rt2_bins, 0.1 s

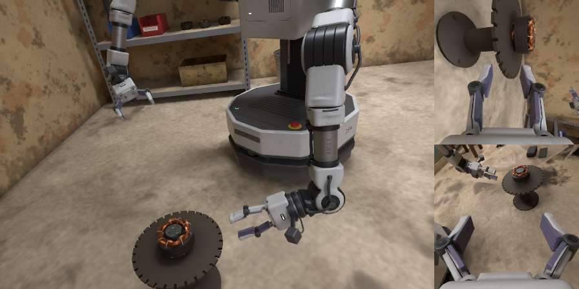R 624 -144 421, 17 90 -40, 93 -28 -25, 96. L 628 309 219, 73 -60 -33, 11 -37 92, 42. Camera 917 659 727, -51 -69 -51, -75 65 -13

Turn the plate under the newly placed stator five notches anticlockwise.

0 128 128 128 128 128 128 0 137 122 123 119 129 134 143
